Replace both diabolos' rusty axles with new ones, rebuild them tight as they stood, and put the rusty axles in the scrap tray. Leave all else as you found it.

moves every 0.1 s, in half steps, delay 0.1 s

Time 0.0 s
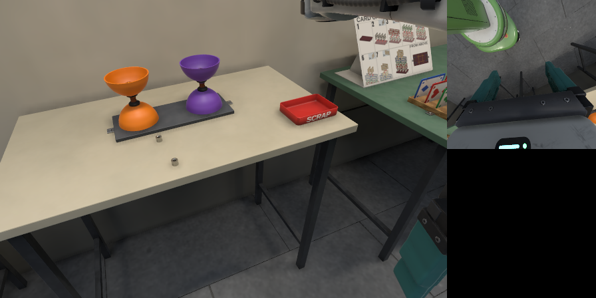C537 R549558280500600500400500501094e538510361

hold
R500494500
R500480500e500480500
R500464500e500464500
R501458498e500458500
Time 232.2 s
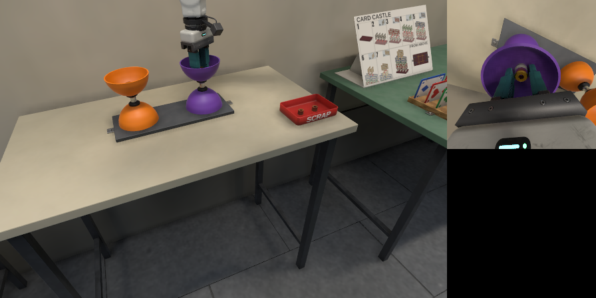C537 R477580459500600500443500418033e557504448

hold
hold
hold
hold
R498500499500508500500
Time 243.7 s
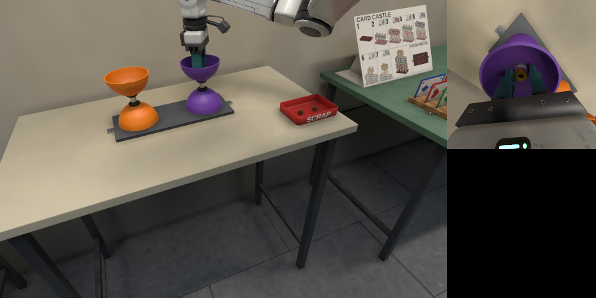C537 R477580459500600500483500401033e556536436

R502498501500388500500
R500498500500388500500
R500498500500388500500
R500500500500388500500
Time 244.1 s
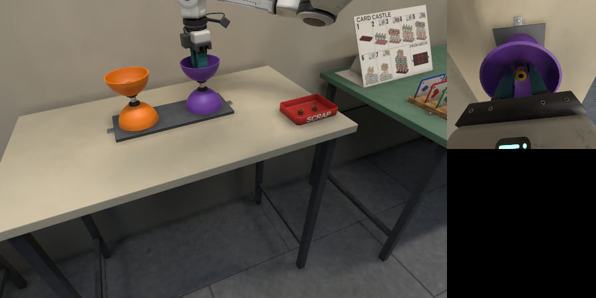C537 R477580459500600500555500416033e557529440

R502500501499388502500e505478509
R502498501499388502500
R500498500500388500500
R500500500500388500500
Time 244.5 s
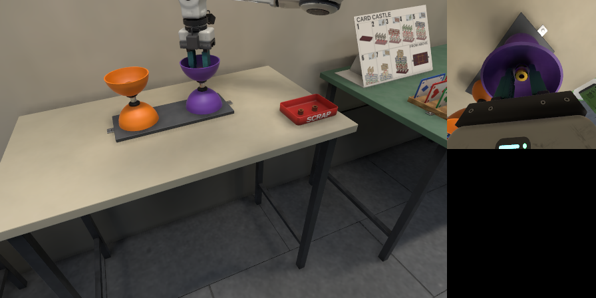C537 R477580459500600500599500484033e558524442

R501500498500388500500
R501498498500388500500e501482507
R500498500500388500500
R500500500500388500500
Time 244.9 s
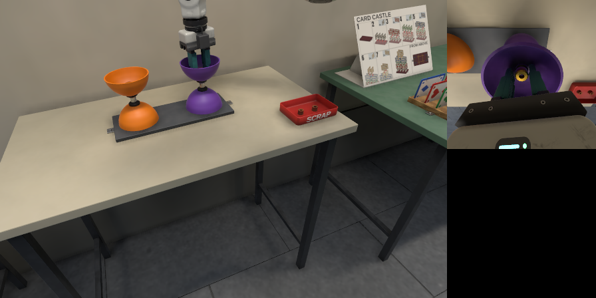C537 R477580459501600500578500563033e558518444

R500498500499388502500
R500498500499386502500
R500498500500386500500
R500500500500388500500e498486504
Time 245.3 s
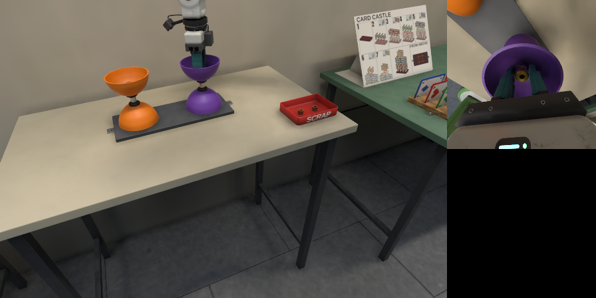C537 R477580459500600500505500600033e558513446

R500500500500388500500
R500500500500388500500
R500498500500388500500
R500498500500388500500
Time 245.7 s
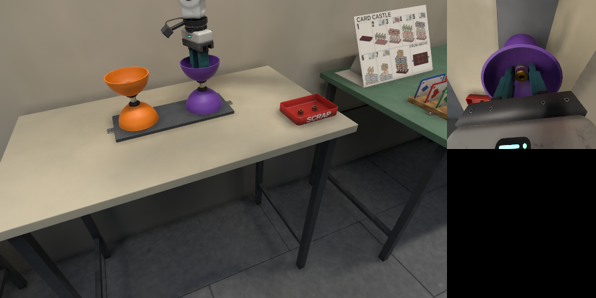C537 R477580459500600500430500571033e558510447

R501498498500388500500e499492502
R501500498500388500500
R500500500500388500500
R500498500500386500500
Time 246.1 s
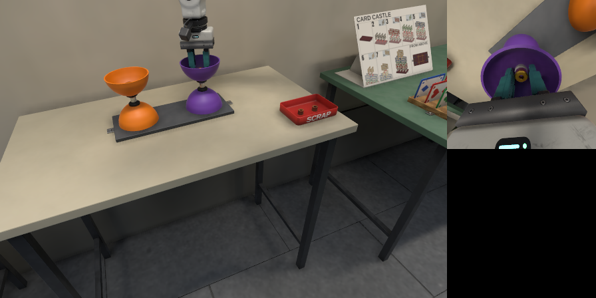C537 R477580459500600500400500496033e558507447

R500500500500386500500
R500500500500396500500
R500498500500434500500
hold
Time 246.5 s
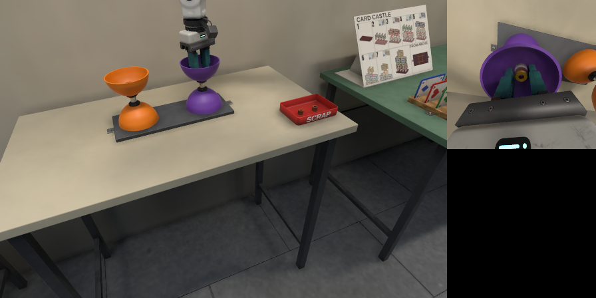C537 R477580459500600500435500424033e557504448

hold
R501500498500500500467
hold
R500500500
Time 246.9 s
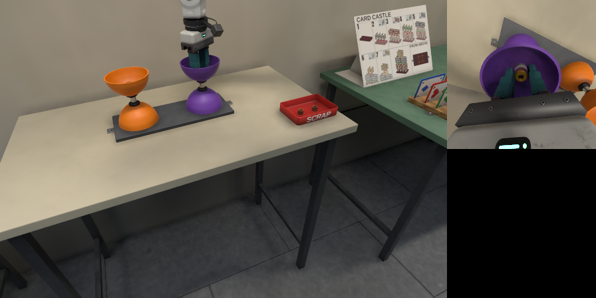C537 R477580459500600500444500417033e557503448

Re498508499
hold
hold
R499498497500508500500
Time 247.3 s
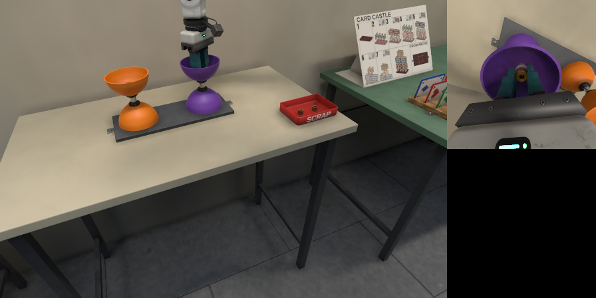C537 R477580459500600500444500417025e557504448

R499498497500546500500
R498500499498588499500
R498500499498608499500
R499500497500612500500e502518496
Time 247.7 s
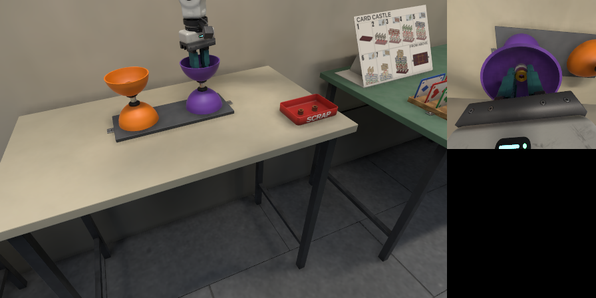C537 R477580459500600500414500449025e557505448

R499500497500614500500
R498500499500614500500
R498500499500614500500
R498500499500614500500
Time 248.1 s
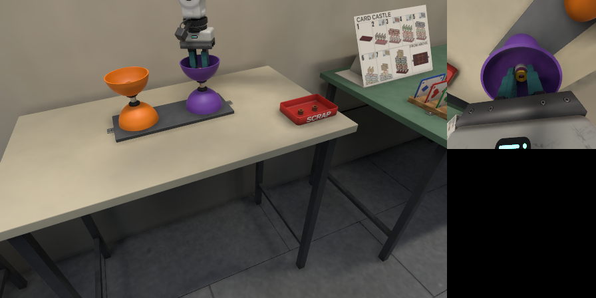C537 R477580459500600500404500529025e558508447

R499500497500614500500
R499500497500612500500e502522495
R499500497500612500500
R499500497500614500500
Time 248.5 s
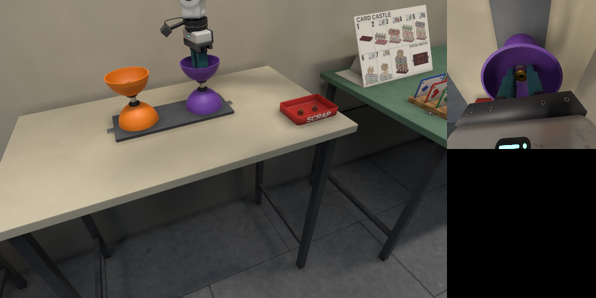C537 R477580459500600500457500590025e558511446

R499500497499614502500
R499500497500614500500
R499500497500614500500e500526491
R499500497499612502500
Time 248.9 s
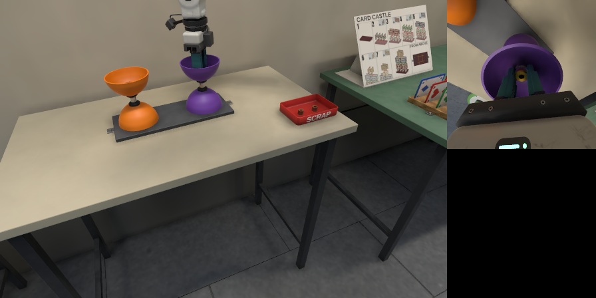C537 R477580459501600500539499592025e558514445

R499500497500612500500
R499500497500614500500
R499500497499614502500
R499500497500614500500e496530489
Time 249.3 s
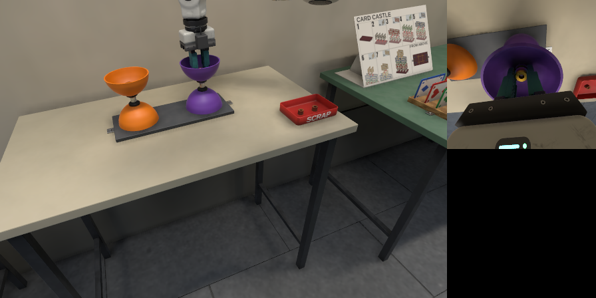C537 R477580459500600500594500533025e558519444

R499500497500612500500
R499500497500612500500
R499500497500614500500
R499500497500614500500
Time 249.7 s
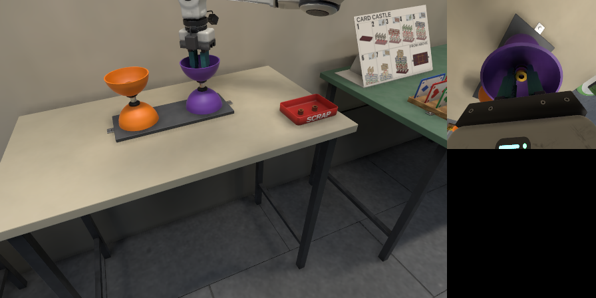C537 R477581459500600500588500453025e558525441

R499500497499614502500
R499500497499612502500
R498500499500612500500e490536482
R498500499500606500510
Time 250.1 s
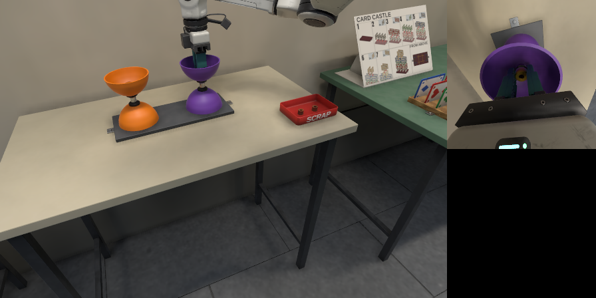C537 R477581459500600500525500403025e557531439

R498500499499568502508
R499500497499526502500
hold
hold
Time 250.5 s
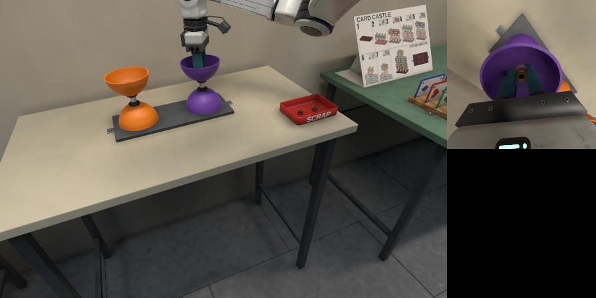C537 R477581459500600500484500401028e556535436

R500498500
hold
hold
R500500500
hold
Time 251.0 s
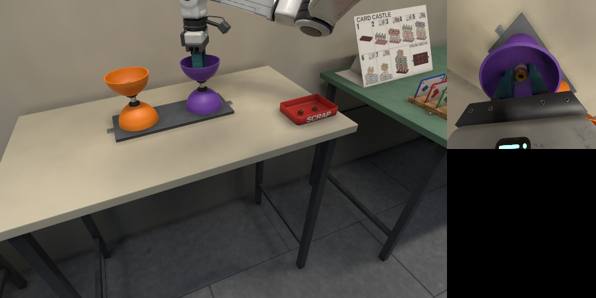C537 R477581459500600500484500401033e556535436

hold
R500500500500454500500
R500500500500406500500
R502498501500388500500
R500498500500388500500
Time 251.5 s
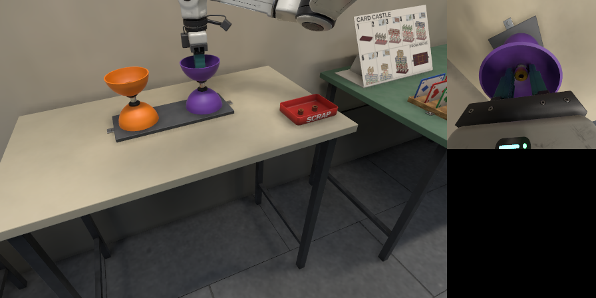C537 R477581459500600500528500404033e557533438

R500498500502388501500
R500498500502388501500
R501498498500388500500
R500500500500388500500
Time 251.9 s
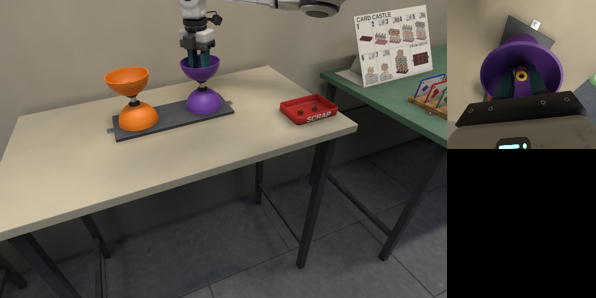C537 R477581459500600500590500456033e558526441

R500500500500388500500e501480507
R502498501500388500500
R500498500500388500500
R501500498500388500500
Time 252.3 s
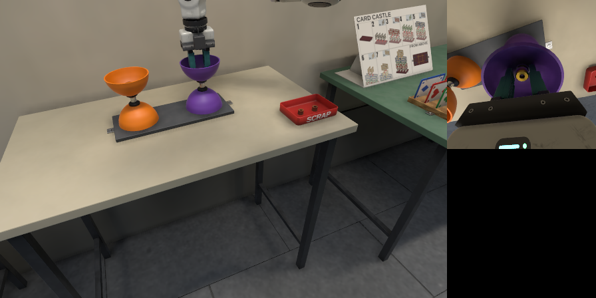C537 R477581459500600500593500537033e558520443

R500500500500388500500
R500498500500388500500e502484505
R500498500500388500500
R500500500500388500500
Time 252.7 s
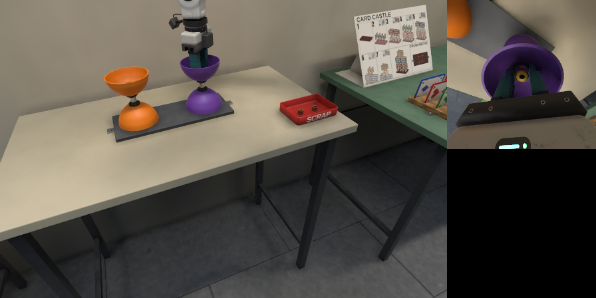C537 R477581459500600500535500594033e558516445

R500500500500388500500
R501500498498388499500
R500498500500388500500
R500498500499388502500e501490503
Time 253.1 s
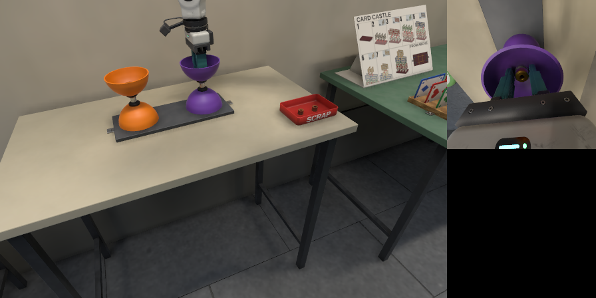C537 R477581459500600500454500589033e558511446

R500498500500388500500
R501500498500388500500
R501500498500388500500
R500500500500388500500
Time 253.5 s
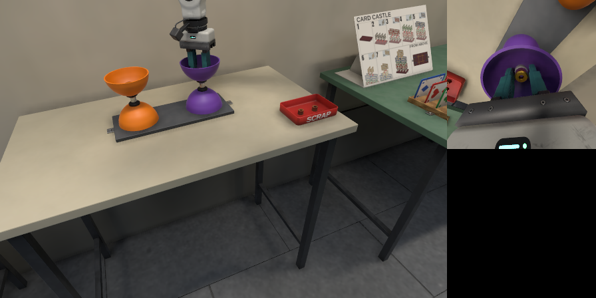C537 R477581459500600500403500526033e558508447

R500498500500388500500e499490502
R500498500500388500500
R500500500500388500500
R500500500500396500500
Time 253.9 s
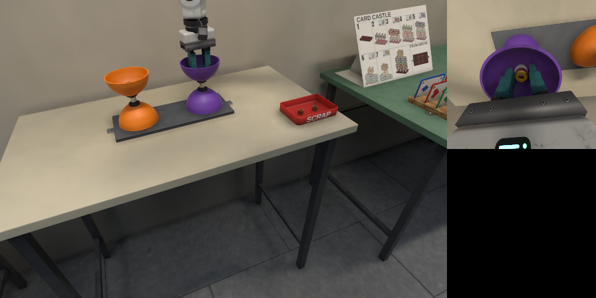C537 R477581459500600500416500446033e558505448

R500498500500434500500
R500498500500476500500
R500500500500496500500
R500500500500500500467
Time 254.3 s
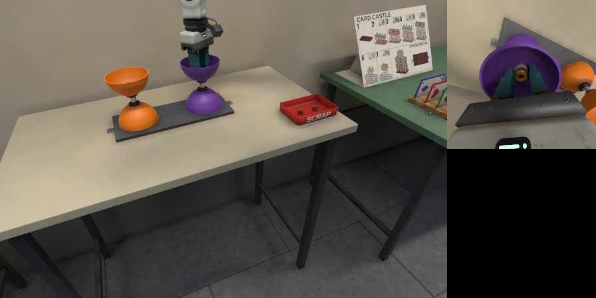C537 R477581459500600500443500417033e557503448

hold
hold
hold
hold
hold
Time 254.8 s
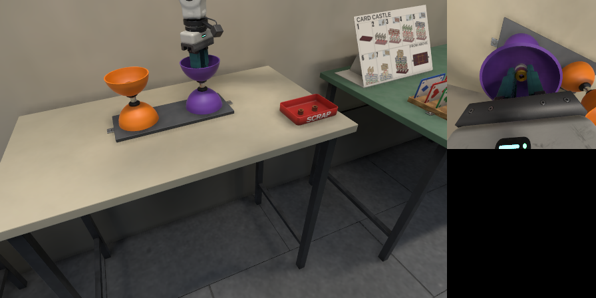C537 R477581459500600500443500418025e557503448

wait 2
R501500498500544500500e501510498
R501500498500590500500
R501500498500608500500
R499500497500608500500
